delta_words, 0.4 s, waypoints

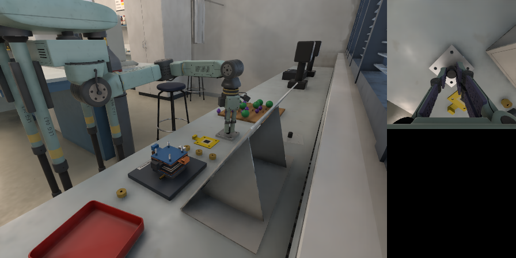R 149 343 764, 0 100 1, 17 1 -99, 20. Base. Camera 386, 0 42 91, 100 1 0

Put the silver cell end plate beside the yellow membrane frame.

R near 1 tipaway 0 open 14 B500500500
